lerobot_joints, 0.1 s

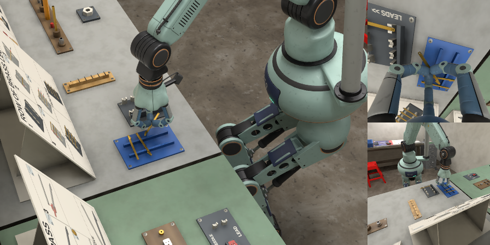R joints -27 28 93 -7 49 -58, 452 238 839, 0 0 -100, 1 100 0, 1, tips 0 -7 132, 10 6 132, -7 4 132. Torso joints 174. Camera 615 1378 2005, -15 -69 -71, -98 18 4
{"j1.pos": -27.1, "j2.pos": 28.3, "j3.pos": 93.3, "j4.pos": -7.0, "j5.pos": 48.8, "j6.pos": -58.0, "grip.pos": 1, "thumb_x.pos": 0.0, "thumb_y.pos": -6.7, "thumb_z.pos": 131.7, "index_x.pos": 9.6, "index_y.pos": 5.5, "index_z.pos": 131.9, "middle_x.pos": -6.9, "middle_y.pos": 3.7, "middle_z.pos": 132.2, "t1.pos": 173.7}

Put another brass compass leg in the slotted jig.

{"j1.pos": -25.0, "j2.pos": 26.9, "j3.pos": 95.4, "j4.pos": -6.5, "j5.pos": 48.1, "j6.pos": -37.8, "grip.pos": 0, "thumb_x.pos": 0.0, "thumb_y.pos": -4.5, "thumb_z.pos": 130.6, "index_x.pos": 5.8, "index_y.pos": 3.3, "index_z.pos": 129.7, "middle_x.pos": -3.2, "middle_y.pos": 1.9, "middle_z.pos": 129.8, "t1.pos": 173.7}
